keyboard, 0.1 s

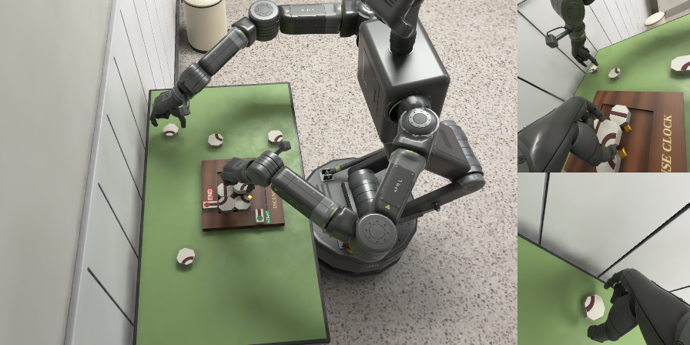R -281 1183 952, 1 100 0, -100 1 5, 50, tips 14 2 124, 15 91 125, 6 44 74, -10 40 66, -22 39 59. L -46 1167 723, 0 100 0, 76 0 -65, 30, tips 14 -15 124, 15 -75 125, 7 -45 63, -10 -43 56, -22 -42 51. Camera 2027, 0 84 54, 100 -1 0

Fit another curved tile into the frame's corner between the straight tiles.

R> x1 L> x15
